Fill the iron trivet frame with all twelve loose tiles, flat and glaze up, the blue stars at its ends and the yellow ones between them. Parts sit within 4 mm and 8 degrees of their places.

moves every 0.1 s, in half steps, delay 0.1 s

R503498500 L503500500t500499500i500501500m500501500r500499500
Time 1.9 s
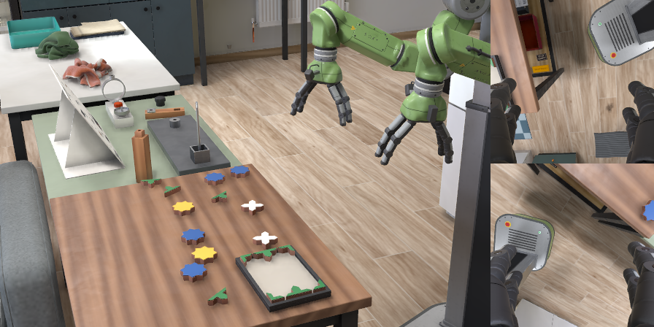C524 R546659688494600494417498555126t518426647i518574647m482574647r482426647e621625694 L588653601490599507598509518126t518574647i518426647m482426647r482574647e666611616

R497496500 L502500496500502500500t500494500i500506500m500506500r500494500
R492492499500500503500 L502504487499504498500t500488500i500512500m500512500r500488500
R484488500500500506500 L503506476499508498500t500489500i500512500m500512500r500488500
R480486501501500507500 L507510465497512497500t500491500i500511500m500511500r500489500
R476482500499500508500 L509514452496514495500t500494500i500511500m500511500r500489500
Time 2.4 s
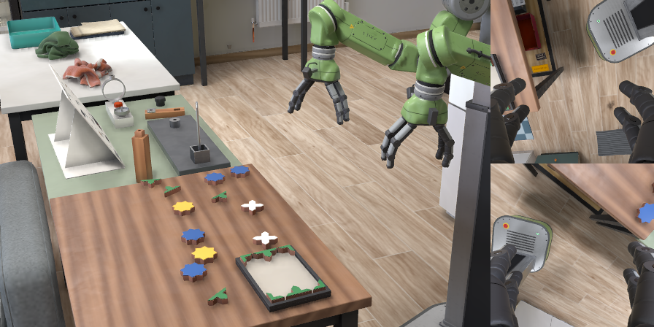C524 R543658688491599494417496555126t518426647i518574647m482574647r482426647e620625694 L589654598491599507599508514107t518562647i518439647m482439647r482561647e666611615

R475480498499500508500 L512518440495518494500t500495500i500511500m500511500r500489500
R476480500499500508500 L514522430493522495500t500495500i500511500m500511500r500489500
R476480500499500508500 L517524425492524494500t500493500i500511500m500511500r500489500
R476480500499500508500 L521524429492522494500t500492500i500511500m500511500r500489500
R479480500501500507500 L520518441493520495500t500491500i500512500m500512500r500488500
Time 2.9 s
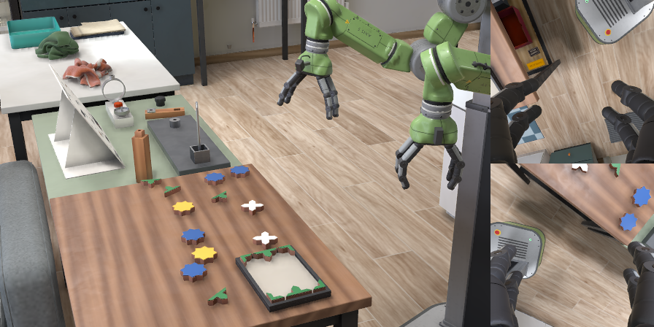C524 R536653688484599494417490555126t518426647i518574647m482574647r482426647e615626693 L592659581497600504600503495082t518552647i518455647m482455647r482545647e662610612

R482482500500500506500 L517514456495516497500t500491500i500512500m500512500r500488500
R484484500500500506500 L512510468496512498500t500491500i500512500m500512500r500488500
R490488501 L508506482496506498500t500492500i500512500m500512500r500488500
Lt500490500i500513500m500513500r500487500
Lt500488500i500512500m500512500r500488500
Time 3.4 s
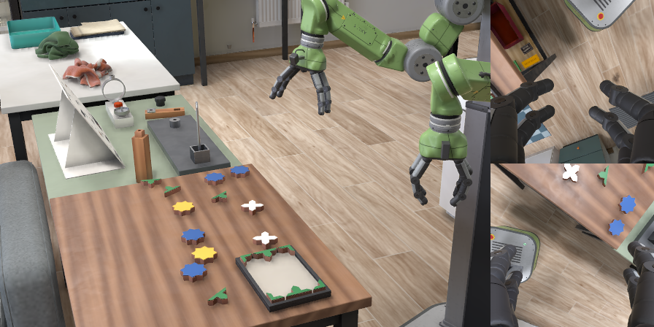C524 R531649687480598494418487555126t518426647i518574647m482574647r482426647e611625693 L595663571500600500599500485051t518539647i518472647m482472647r482528647e661610610

Lt500488500i500506500m500506500r500494500
Lt500487500i500505500m500505500r500495500
Lt500498499i500504499m500504499r500496499
Lt500491497i500515495m500515495r500485495
R504498502 L504498502t500496500i500501500m500501500r500499500
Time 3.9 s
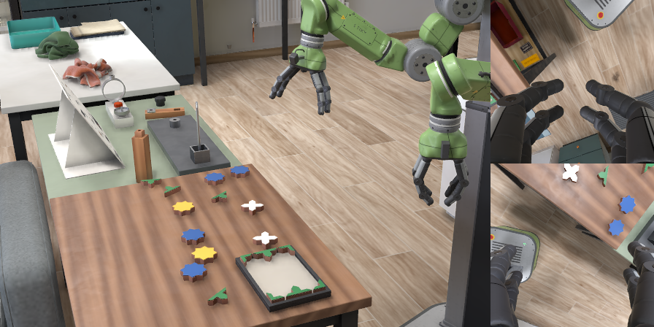C524 R532649687480598494418487555126t518426647i518574647m482574647r482426647e611625693 L595663571500600500599500485025t518524647i518483647m482483647r482517647e661610610

Li500497501m500497501r500503501
Lt500500501i500495502m500495502r500505502
L501498502t500499500i500496501m500496501r500503501
Li500498500m500498500r500502500
hold
Lt500499500r500501500 B503495495
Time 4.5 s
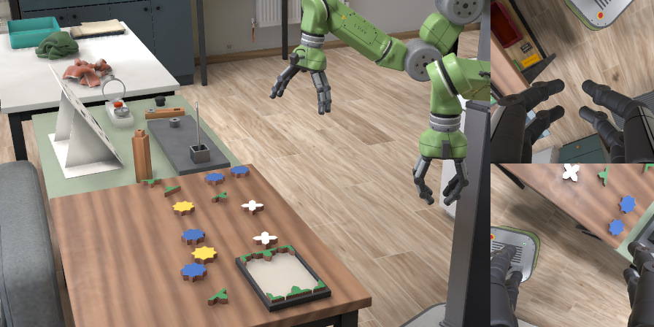C524 R532649687480598494418487555126t518426647i518574647m482574647r482426647e611625693 L595662571500600500599500485020t518518646i518483647m482483647r482517647e661610610

B508487488
B513477479
B518468471
B522460463
B526453456
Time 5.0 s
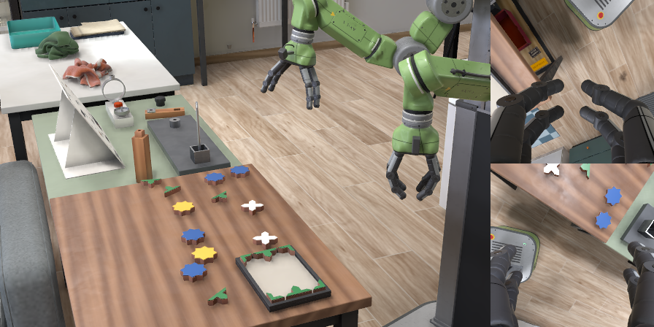C524 R523648700479598496422486561126t518426647i518574647m482574647r482426647e604625699 L579662580500600500598500478019t518518646i518482646m482482646r482518647e649610613

B528447451
B530442447
B532439444
B533437442
B533436442
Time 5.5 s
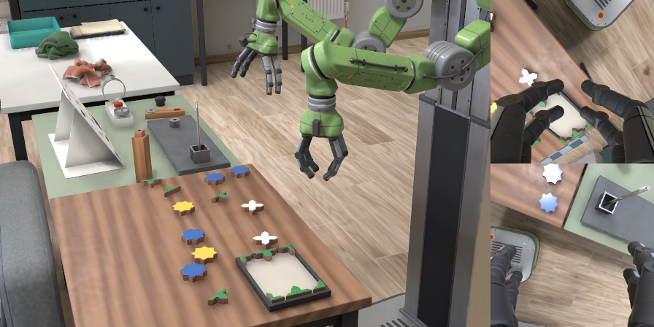C524 R501649737479598499434487574126t518426647i518574647m482574647r482426647e582625721 L533662609500600500592500460019t518518646i518482646m482482646r482518647e611610628

B532437443
B531440445
B530444448
B527450453
B524457459
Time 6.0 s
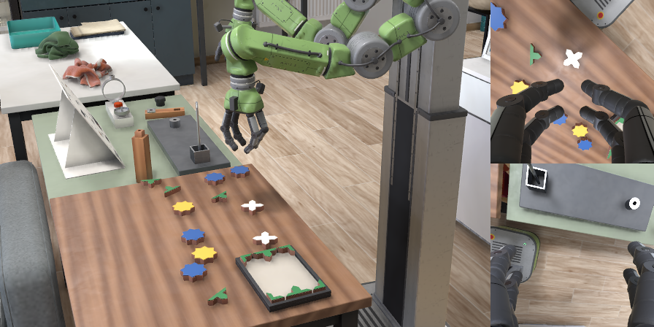C524 R485649783480598503450487586126t518426647i518574647m482574647r482426647e562625750 L492662651500600499582499443019t518518646i518482646m482482646r482518647e572610654

R508496493501500502500 B520464466
B516471474
B511480482
B506490490
hold
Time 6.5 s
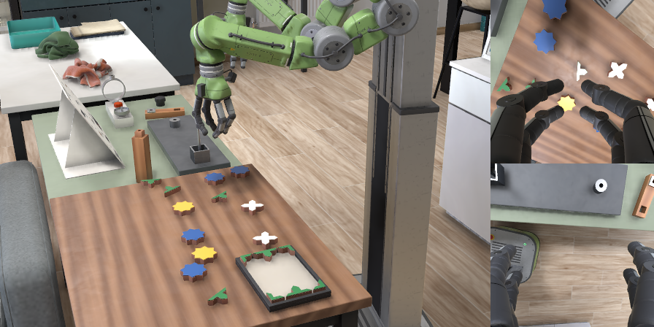C524 R482649806480598505459487590126t518426647i518574647m482574647r482426647e554626768 L474662674500600499576499435019t518518646i518482646m482482646r482518647e552610671

hold
hold
hold
hold
hold
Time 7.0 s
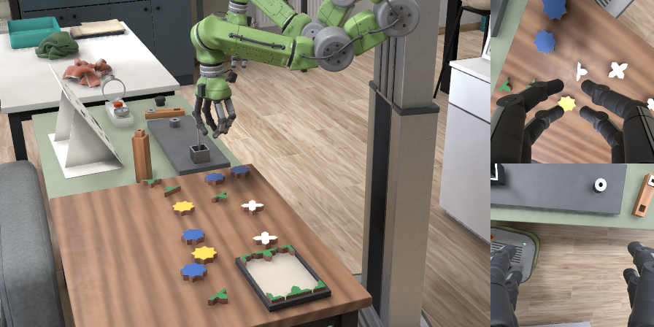C524 R482649805479598506459486590126t518426647i518574647m482574647r482426647e553626769 L475662673500600500576500435019t518518646i518482646m482482646r482518647e551610672

R500506503 L500504503
R503514500e500516500 L503514500e500516500
R505528496e500530500 L505528496e500530500
R505542496e502542499 L505544496e500542500
R503550497e502548499 L502552499e500546500
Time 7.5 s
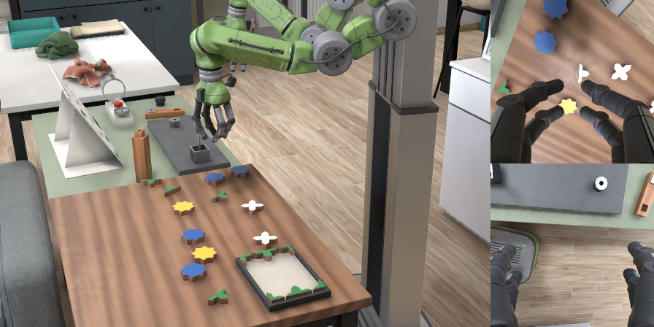C524 R482654806480598505459486590126t518426647i518574647m482574647r482426647e553629769 L475667674500600500576500435019t518518646i518482646m482482646r482518647e551613672

R503554500e502550499 L501554502e500550500
R501548502e500548500 L501546502e500548500
R501544502e500546500 L503544500e500546500
R503544500e500546500 L503544500e500546500
R503544497e500546500 L504544499e500548500
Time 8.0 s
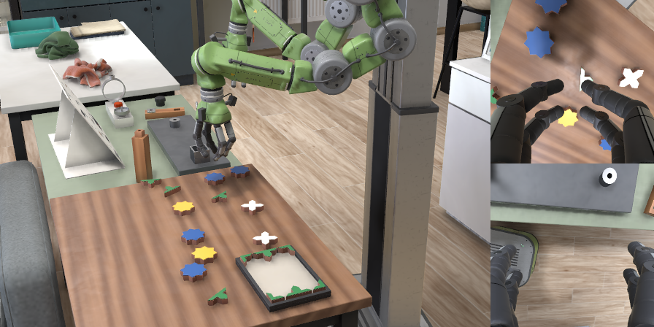C524 R482667806480598505459486590126t518426647i518574647m482574647r482426647e553641768 L475680674500600500576500435019t518518646i518482646m482482646r482518647e551625672

R503542497e500546500 L502542499e500546500
R502544499e498546501 L502544499e500546500
R501540502e498542501 L502540499e498542501
R501528502e497534503 L503528500e500534500
R503510500 Le498518501
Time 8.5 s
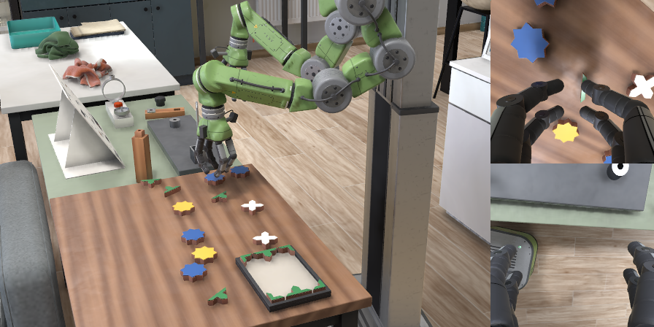C524 R482678806480598506459486590126t518426647i518574647m482574647r482426647e553653769 L475691674500600500576500435019t518518646i518482646m482482646r482518647e551637672

hold
hold
hold
hold
L502506493
L504512486
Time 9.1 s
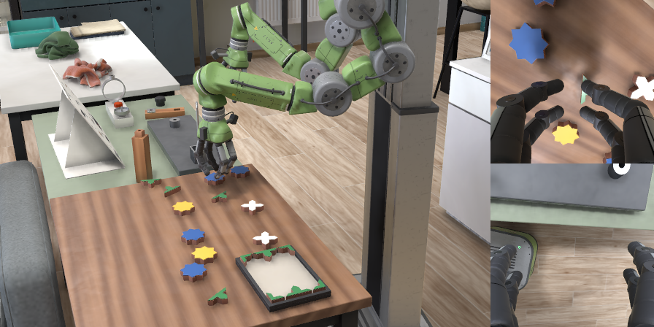C524 R482678806480598505459486590126t518426647i518574647m482574647r482426647e553655769 L475692674500600500576500435019t518518646i518482646m482482646r482518647e551640672

L507520478500502500500
L509524474
L509522474500502500500
L507516481
L505510490
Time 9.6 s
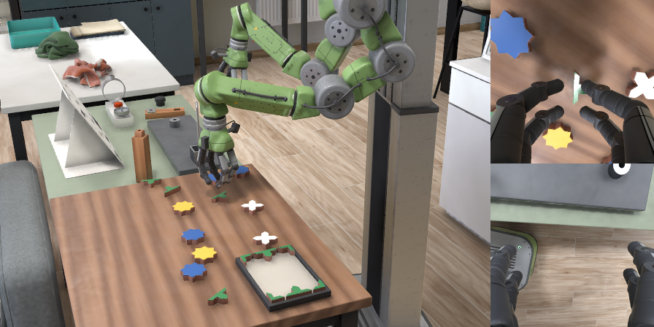C524 R482679806480598505459486590126t518426647i518574647m482574647r482426647e553655769 L476697669500600500575500434019t518518646i518482646m482482646r482518647e552642671

hold
hold
L502498499
L502500499
L502514499501502502500
L503528500
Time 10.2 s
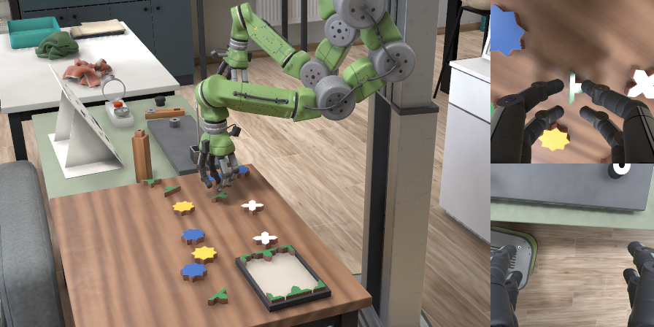C524 R482679806480598505459486590126t518426647i518574647m482574647r482426647e553655769 L476698667500600500575500434019t518518646i518482646m482482646r482518647e553642671

L503534500
L503532500t500498500i500502500m500502500r500497500
L503524500t500495500i500505500m500505500r500495500
L503514500r500495500
Lt500495500i500505500m500505500r500495500
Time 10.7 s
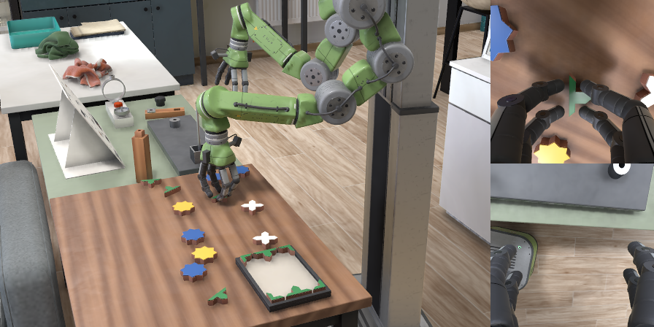C524 R482679806480598505459486590126t518426647i518574647m482574647r482426647e553655769 L476706667500600500574500433016t518516646i518484647m482484647r482516647e553645671

Lt500499500i500501500m500501500r500499500
Lt500493497i500511495m500511495r500489495
Lt500498500i500502500m500502500r500498500
L502500499t500495498i500508497m500508497r500492497
Lt500488494i500518492m500518492r500481491
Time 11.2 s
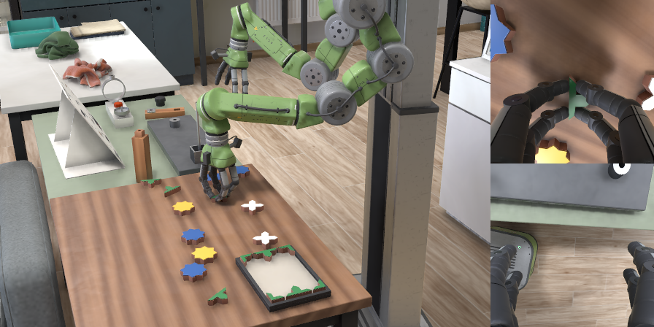C524 R482679806480598505459486590126t518426647i518574647m482574647r482426647e553655769 L476706667500600500575500433005t518510646i518490645m482489645r482510646e554645671

Lt500481490i500527485m500527485r500472484
Lt500484492i500524487m500524487r500476487
L501492502t500486493i500521489m500522489r500478489
L501482502m500521489r500480489
L503470492500504500500t500487494i500519490m500520490r500480490
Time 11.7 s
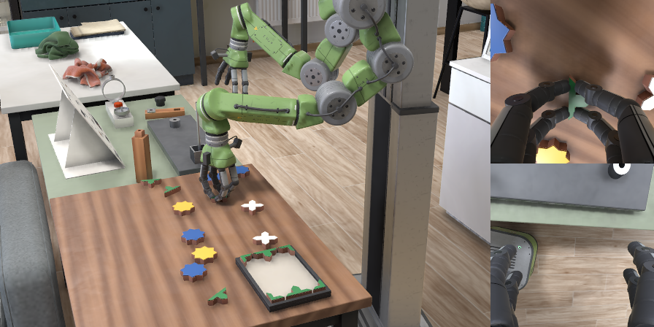C524 R482679806480598505459486590126t518426647i518574647m482574647r482426647e553655769 L476706667500600500575500433002t518509645i518491645m482490645r482509645e553645671

L504460478500512500500m500519490r500481490
L510458457500522500500t500488494
L515462432500536500500i500518491m500519491r500481491
L521470411499546498500
L526476398499552498500
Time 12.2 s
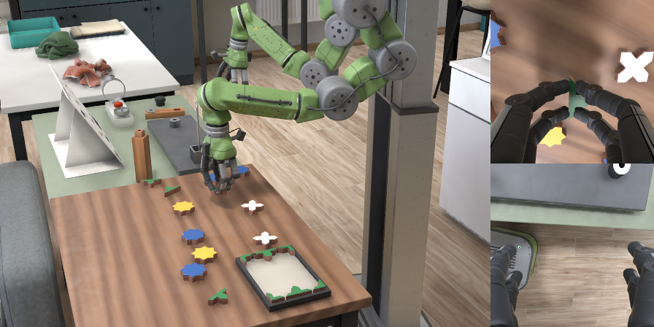C524 R482679806480598505459486590126t518426647i518574647m482574647r482426647e553655769 L478697659499600501563501423003t518509645i518491645m482490645r482509645e554642670

L532482390500554500500
L537486386498556501500m500518491r500482491
L541488388497554500500e499496480
L545490390497554500500e495500478
L549492392497554500500e495500476
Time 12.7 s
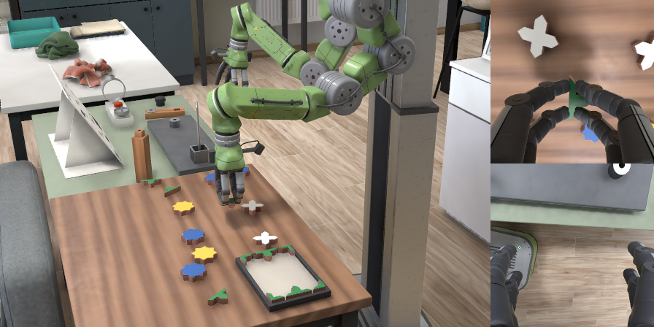C524 R482678806479598505459486590126t518426647i518574647m482574647r482426647e553655769 L486693631499600501521501402003t518509645i518491645m482490645r482509646e554637666

L553494393497554500500e495496473
L557496395499554498500
L560498398499554498500
L564498400497556500500
L568500402497556500500e500496463
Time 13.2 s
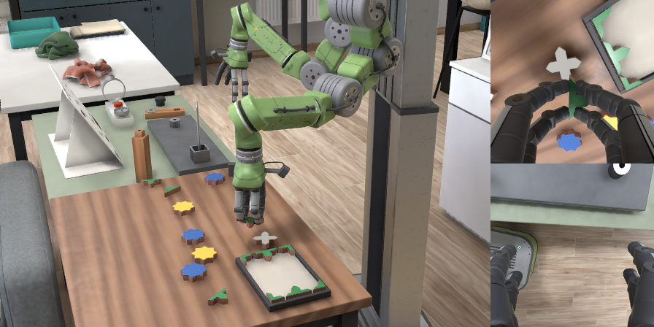C524 R482679806480598505459486590126t518426647i518574647m482574647r482426647e553655769 L499691604500600501474501404003t518509645i518491645m482490645r482509646e553636658

L572502406497558500500e502498459
L573504408497562500500
L573506413497562500500
L571510420499562498500
L563512432499556498500
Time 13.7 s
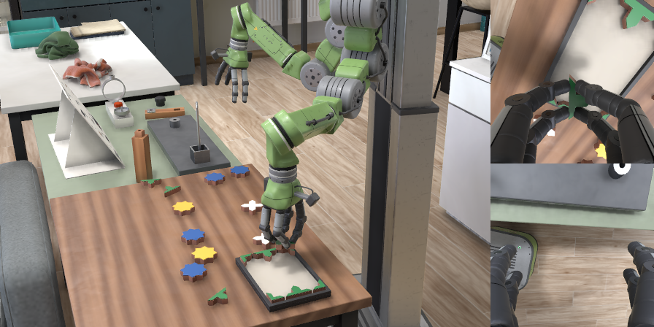C524 R482679806480598505459486590126t518426647i518574647m482574647r482426647e553655769 L517692580500600501429500430003t518509645i518491645m482490645r482509646e553634647

L552514444497548500500
L540518460497536500500
R501500502 L526520478498524501500
L515516490500514500500
L506508498
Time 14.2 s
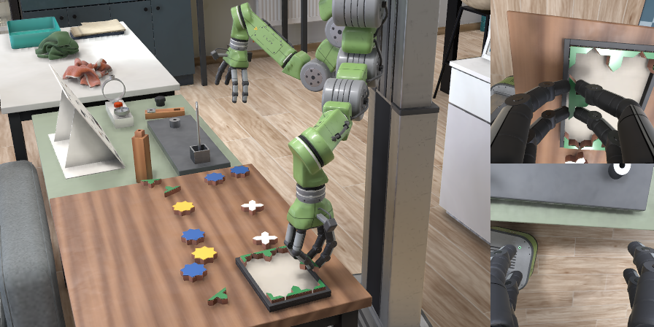C524 R482678805480598506459486590126t518426647i518574647m482574647r482426647e553655769 L529697566500600501408500461003t518509645i518491645m482490645r482509646e555632639

hold
L501498502497500500500
hold
hold
L500500506
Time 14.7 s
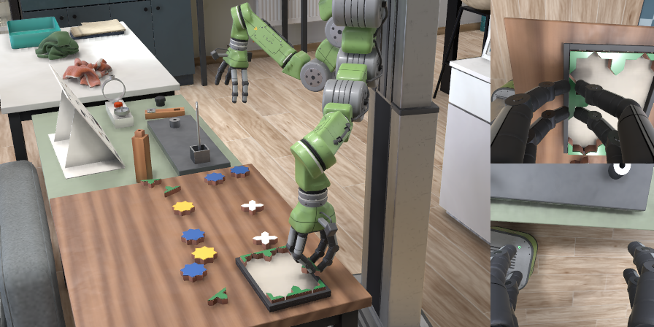C524 R482678805480598506459486590126t518426647i518574647m482574647r482426647e553655769 L529698566500600500407500464003t518509645i518491645m482490645r482509646e555633639

L498506510501500502500
L499512508
L501514504500500503500
L501514502
L501512502t500491496i500513494m500514494r500486494
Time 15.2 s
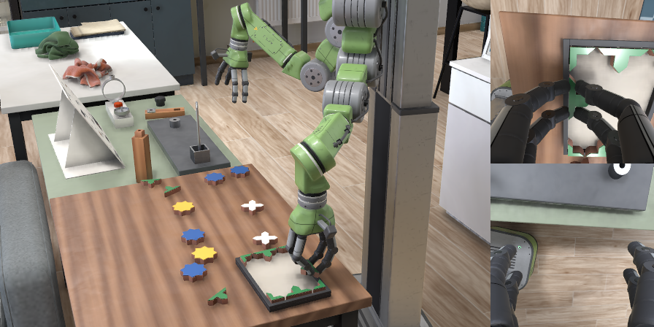C524 R482678805480598506459486590126t518426647i518574647m482574647r482426647e553655769 L529700567499600500407499464003t518509645i518491645m482490645r482509646e555634639

L501508502t500497499i500505498m500505498r500495498
L501504502t500501500i500499500m500499500r500501500
Lt500501500i500499500m500499500r500501500
Lt500502500i500498500m500498500r500502500
Lt500502500i500498500m500498500r500502500
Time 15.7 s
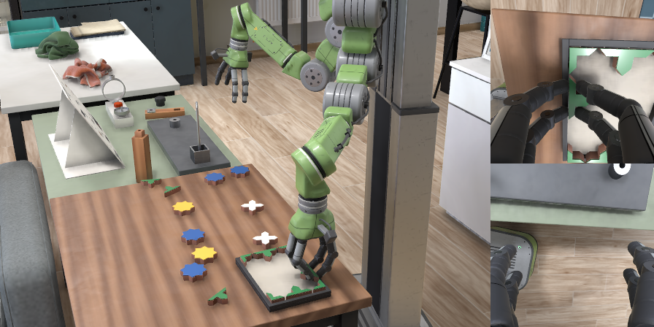C524 R482678805480598506459486590126t518426647i518574647m482574647r482426647e553655769 L529703567499600500407499464006t518511646i518489646m482489646r482511646e555635640

Lt500504500i500496500m500496500r500504500
Lt500503500i500497500m500497500
Lt500503500i500497500m500497500r500504500
Lt500502500i500498500m500498500
Lr500502500
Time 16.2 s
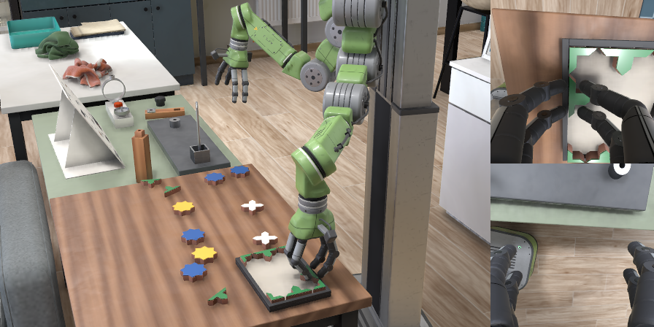C524 R482678805480598506459486590126t518426647i518574647m482574647r482426647e553655769 L529703567499600500407499464014t518515646i518485646m482485646r482515646e555635640

Lt500501501i500498501m500498501
L501488502
L500478500
L488466495500508500500r500501500
L472462489500518500500
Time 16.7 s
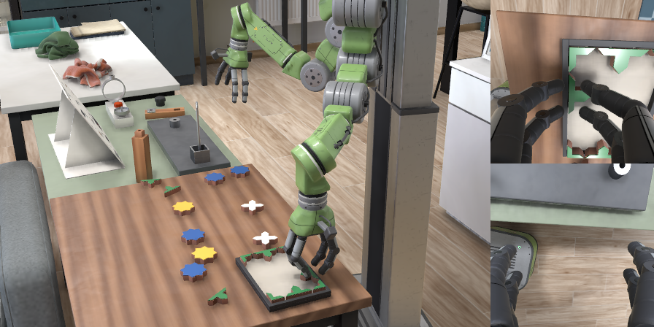C524 R482678805480598506459486590126t518426647i518574647m482574647r482426647e553655769 L529700567499600500407499464018t518517647i518483647m482482647r482517646e555634640

L449466481500530500500t500501500
L429474476500542500500
L413482469500552500500
L404486469499558498500
L403490470499560498500
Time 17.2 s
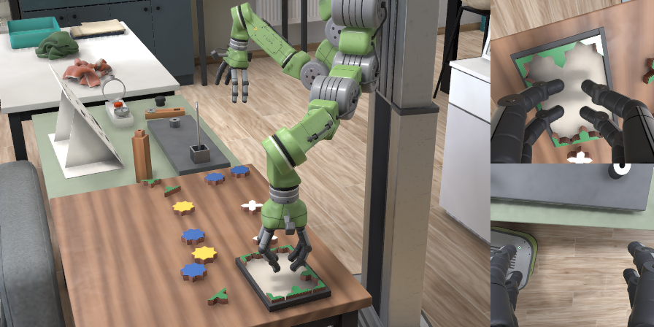C524 R482678805480598506459486590126t518426647i518574647m482574647r482426647e553655769 L512693561500600501400500498019t518518647i518483647m482482647r482518646e547628631

Re500498500 L401496471498560501500e440478452
L404500474498560501500
L409504478498558501500
L422508483497550503500
L437514488497540503500
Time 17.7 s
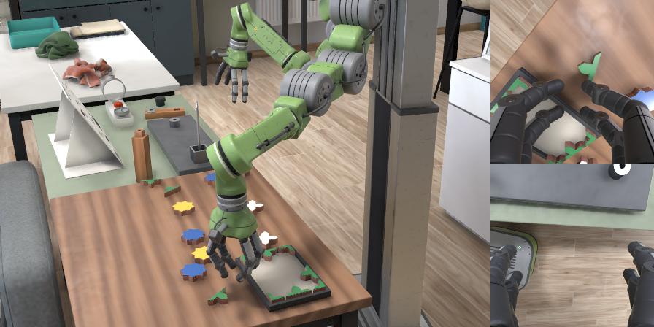C524 R482678805480598506459486590126t518426647i518574647m482574647r482426647e553655769 L487694554501600501413501549019t518518647i518483647m482482647r482518646e531620618

L458518491498528501500
L476518494498516501500
L492512499
L498502501500502503500
hold
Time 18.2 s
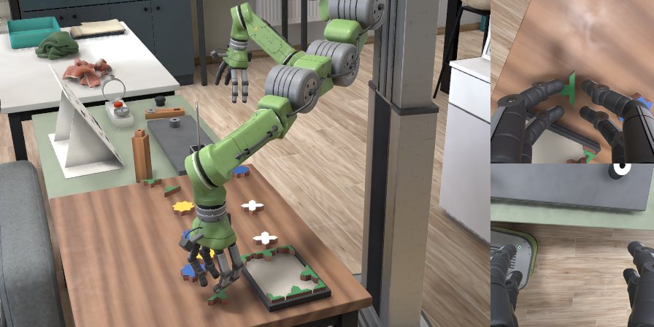C524 R482678805480598506459486590126t518426647i518574647m482574647r482426647e553655769 L479698552501600500423500563019t518518647i518483647m482482647r482518646e523616612

L501498502498500501500
hold
hold
hold
hold
L504496505
